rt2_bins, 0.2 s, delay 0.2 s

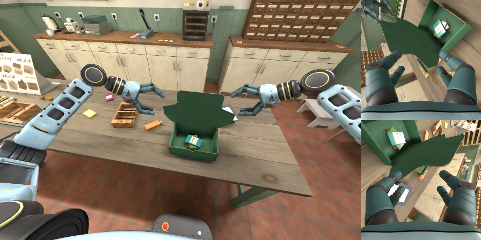R 563 -177 270, 24 75 -62, 34 53 78, 72, tips 19 -44 131, 19 44 131, -19 43 131, -19 -44 131. L 513 173 272, 26 -75 -61, -41 48 -77, 71, tips 19 44 131, 19 -44 131, -19 -44 131, -19 43 131. Base. Camera 132 12 597, 67 10 -74, 14 -99 0

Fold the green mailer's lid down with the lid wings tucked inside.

0 133 128 128 118 111 166 91 128 128 128 128 128 128 128 128 128 128 128 128 150 123 126 140 105 83 91 128 128 128 128 128 128 128 128 128 128 128 128 128 128 128
